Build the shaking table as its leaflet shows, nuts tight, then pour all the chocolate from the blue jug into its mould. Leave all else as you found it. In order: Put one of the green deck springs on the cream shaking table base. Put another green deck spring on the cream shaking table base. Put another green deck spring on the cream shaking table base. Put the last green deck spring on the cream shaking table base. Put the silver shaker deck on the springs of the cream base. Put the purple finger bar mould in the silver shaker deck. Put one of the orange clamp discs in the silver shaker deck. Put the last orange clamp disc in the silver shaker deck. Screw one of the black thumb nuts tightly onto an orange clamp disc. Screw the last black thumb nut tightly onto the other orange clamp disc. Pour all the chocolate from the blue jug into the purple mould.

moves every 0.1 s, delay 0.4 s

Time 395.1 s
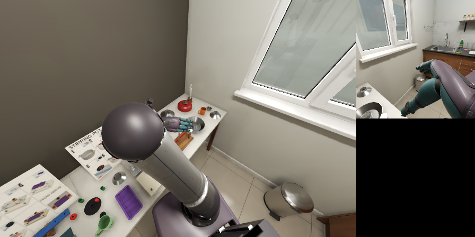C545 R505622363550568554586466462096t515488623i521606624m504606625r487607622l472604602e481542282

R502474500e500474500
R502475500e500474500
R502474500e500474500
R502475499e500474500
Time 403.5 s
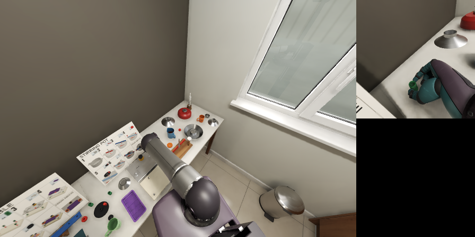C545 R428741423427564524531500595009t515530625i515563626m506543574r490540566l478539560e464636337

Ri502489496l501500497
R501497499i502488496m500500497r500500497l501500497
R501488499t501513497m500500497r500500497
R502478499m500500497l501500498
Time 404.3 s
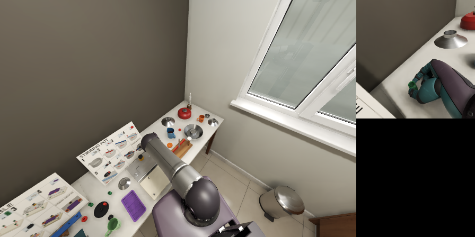C545 R428741423427564524531500595006t515531624i516560625m506544570r490540562l479539556e464635337

R549469457500491500500m500500497r500501498l500501498
R553470454499490501500e511463506
R554471452499489501500
R555473451499489501500m500501498r500501499l500501499
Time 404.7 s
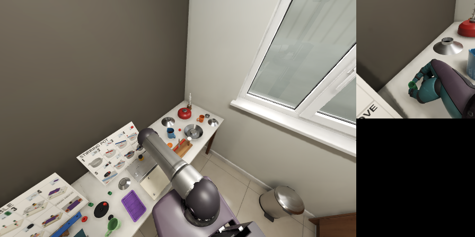C545 R432730419427564522528499596006t515531625i516561625m507544567r490540559l479539554e462623337

R556477450500489501500e515483509
R557483449500489501500e516494511
R558492449500488501500r500501499l500501500e516508514
R558501449500488501500
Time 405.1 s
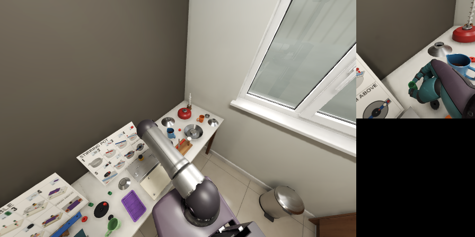C545 R451718401425565513516500599006t515531625i516561625m507544564r490541557l478540552e466606340

R558508448500488500500
R558513448500489501500e526541521
R558515449499489501500
R557517449499489501500
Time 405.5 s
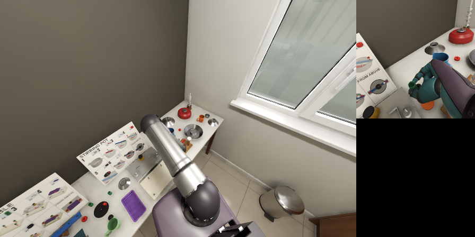C545 R467713386424565504505499600007t515531625i516561625m507545563r490542556l478541551e470605342

R553516453500490501500e539543518
R547515458500491500500e549532518
R534517469500493500500e550520516
R522518480e543512512
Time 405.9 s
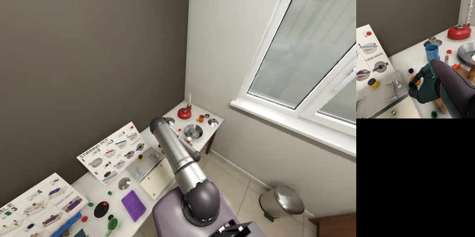C545 R487717368424565494492499600007t515531625i516561625m507545563r490542556l478542551e478618349

R510514489e528506507
R504507495500499500500e514503503
Re503502500
R501500500500499500500
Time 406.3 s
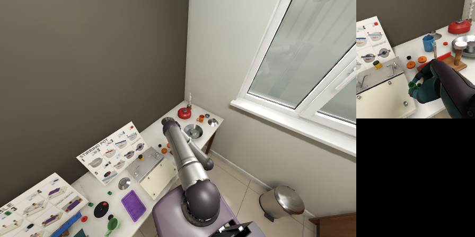C545 R503722353425565486481499598007t515531625i516561625m507545563r490542556l478542551e493629355

hold
Rt502513496i501489497r500501500
R499500498
R491501494
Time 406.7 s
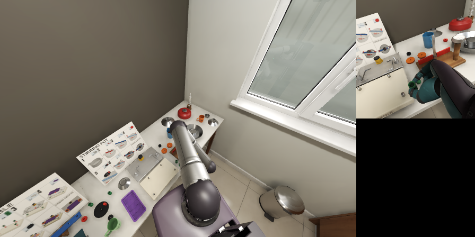C545 R506726350425564484479500598007t515531625i516561625m507545563r490542556l478542551e500631357

R483504489499500500500
R477505486
R475507485499500501500
R481508488t501511497i502487496
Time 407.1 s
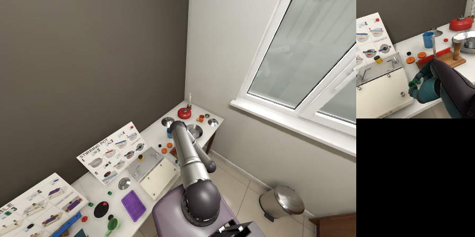C545 R505726350425564484479500598006t516532624i515561626m507545563r490543556l478542551e500631357

R489510493
R496510496
R499509498
R500509499
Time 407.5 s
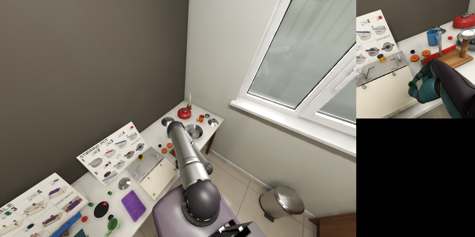C545 R499728346425564483479501598006t516532624i515562626m507545563r490543556l478542551e497632356

R500510499
R501508499
hold
hold
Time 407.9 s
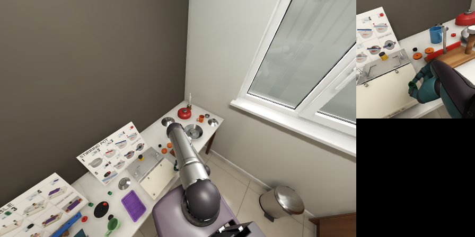C545 R496732344424563483479501598006t516532624i515561626m507545563r490543556l478542551e496634356

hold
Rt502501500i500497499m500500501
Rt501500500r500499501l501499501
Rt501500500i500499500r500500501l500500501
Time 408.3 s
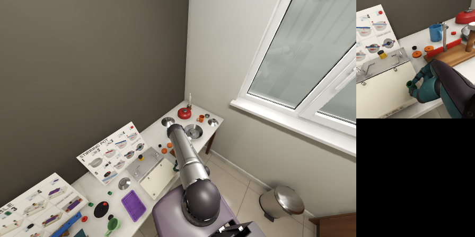C545 R496734345425564483479501598002t515534624i516558625m507545563r490543556l478542551e497636355

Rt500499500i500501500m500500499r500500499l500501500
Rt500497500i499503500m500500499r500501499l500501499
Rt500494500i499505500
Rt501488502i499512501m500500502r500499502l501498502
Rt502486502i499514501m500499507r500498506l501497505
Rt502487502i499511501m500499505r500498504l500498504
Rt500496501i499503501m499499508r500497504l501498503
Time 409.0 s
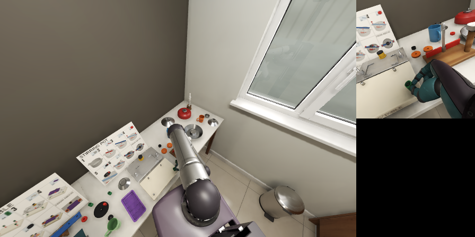C545 R496734345425564483479501598000t514538622i516555624m507545563r490543556l478543551e497636355

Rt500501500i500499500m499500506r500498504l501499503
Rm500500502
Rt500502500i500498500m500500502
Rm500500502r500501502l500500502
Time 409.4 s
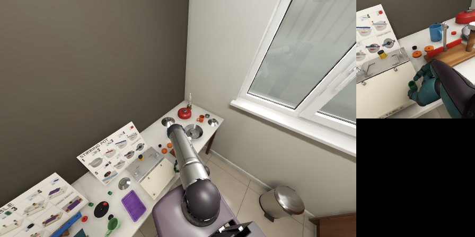C545 R496735344425563483479501598017t515524624i515570625m507544568r490541561l478540555e497636355

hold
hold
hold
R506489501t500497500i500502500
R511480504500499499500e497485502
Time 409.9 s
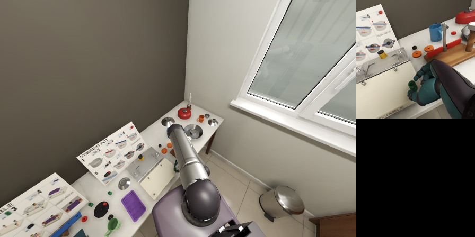C545 R496734344425563483479501598016t515525624i515569626m506543574r491540565l479539559e497636355

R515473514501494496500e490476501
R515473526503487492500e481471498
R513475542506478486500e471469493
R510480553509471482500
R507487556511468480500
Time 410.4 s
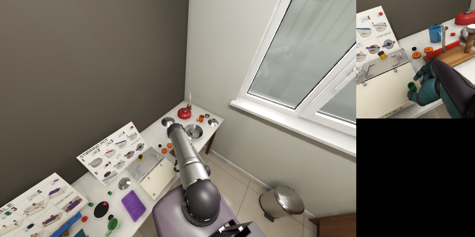C545 R497732345425564483479501598018t515523625i515570626m506543574r491540566l479539559e497634356

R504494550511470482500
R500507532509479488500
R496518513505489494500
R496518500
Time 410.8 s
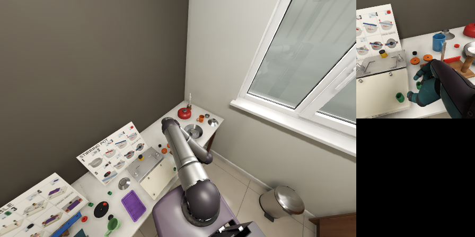C545 R503724357440575472457500590020t515522625i515571626m506543574r491540566l479539559e489624354

hold
hold
R500500499
hold
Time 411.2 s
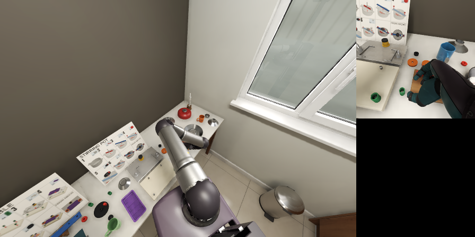C545 R504725370462586466434500575020t515522625i515571626m506543574r491540566l479539559e482624351

hold
hold
R498507496e497507498
R494515492e496512497
R491523488e495516496
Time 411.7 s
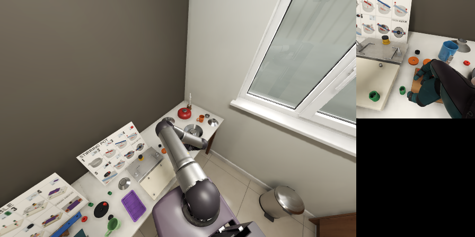C545 R503728369463586466433500575020t515522625i515571626m506543574r491540566l479539559e482625351

R490526487501500499500
R491523489
R493519491
R494515493
R495513493
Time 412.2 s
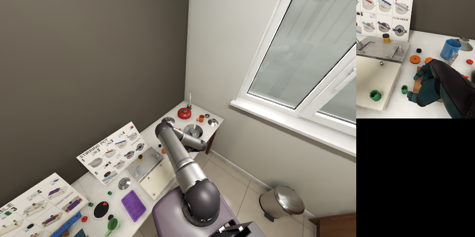C545 R501732367462586466433500575020t515522625i515571626m506543574r491540566l479539559e481628350

R497509495
hold
hold
hold
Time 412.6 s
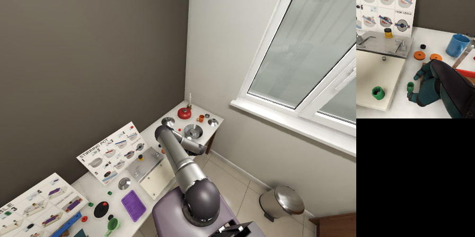C545 R498740364463587467433500575020t515522625i515571626m506543574r491540566l479539559e480633349

Rt500506500i500494500
hold
Rt500506500i500494500
Rt500505500i501494500
Rt500504500i501494500
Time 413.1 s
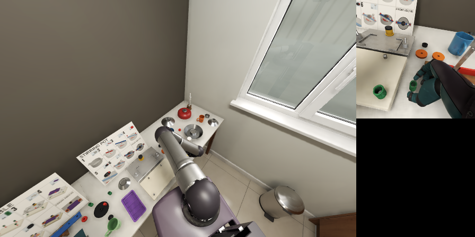C545 R497742363463587467433500575019t515523625i515570626m506543574r491540566l479539559e480634349

Rt500504500i501494500
Rt500503499i500496499
Rt500507498i500492497m500500498r499500498l500501499
Rt500511496i501489495m500500497r499500497l501500497
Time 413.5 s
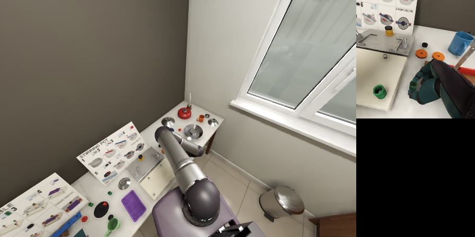C545 R498742363463587467433500575009t515529625i515564626m506543574r491540566l479539559e480634349

Rt501512496i502489496m500500497
R500498499t502513496i502489496m500500497r500500497l501500497
R500489500i502489497m500500497r500500497
R499479500t502512497m500500497l500500498
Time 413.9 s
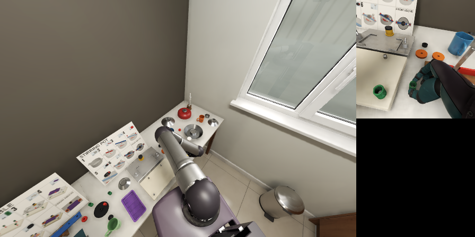C545 R498742363463587467433500575007t515530625i516561626m506543574r490540565l479539559e480634349

R496469499500503501500m500500497r500500497l500500498e488476497
R488464497500508501500
R473462494500518500500m500500497r500501497l500501498
R460463491500527500500
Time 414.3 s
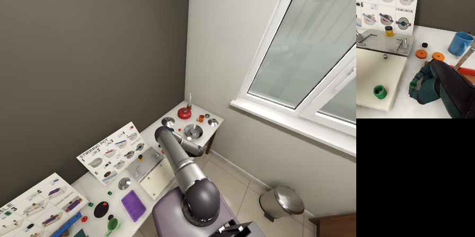C545 R497740363463587467433500575006t515531624i516561625m506544570r490540561l479539555e480632349

R452474488500532500500m500500497l500501498e466451473
R453487487500531500500e469462472
R465503489499524500500i501488496m500501498r500501499l500501499e476484478
R478511493499516500500
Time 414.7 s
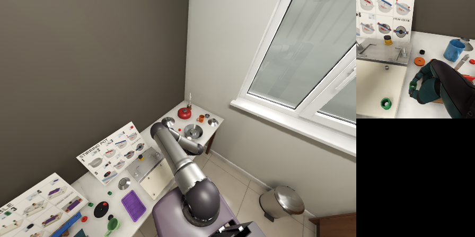C545 R491728363459587473444500583006t515531624i516561626m506544567r490540558l479540553e472617345

R490511497
Rm500501499r500501499l500501499
hold
hold
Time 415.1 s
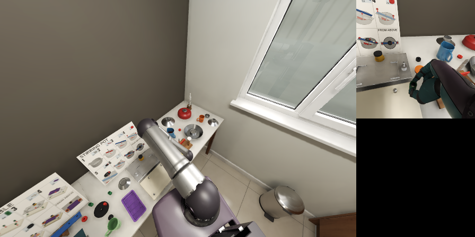C545 R477724360452587487473500596006t515531624i516561626m506544564r490541557l478541552e464609339

R493502493
R486504487501500500500
R480506482
R480506482
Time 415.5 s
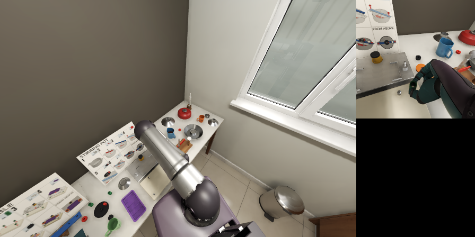C545 R474727360452587489479500598007t515531624i515561625m506545563r490542556l478542551e462610337

R486508487
R493509493
R498509498
R500509499e499510500
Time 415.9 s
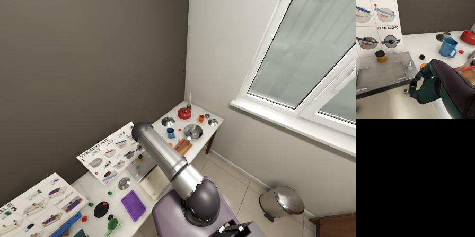C545 R469728355452587490479499598007t515531624i515561625m506546563r490542556l478542551e459610334

R501509499e498511499
R501510499
R501507499
hold
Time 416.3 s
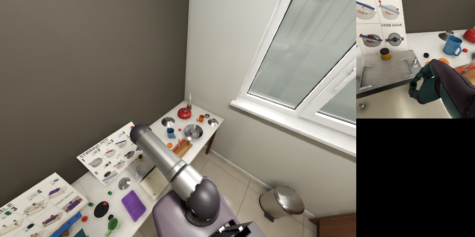C545 R466731353452587490479500598007t515531624i515561625m506546563r490542556l478542551e458612333

hold
hold
Rt501506499i501494499
Rt500499500i500499500
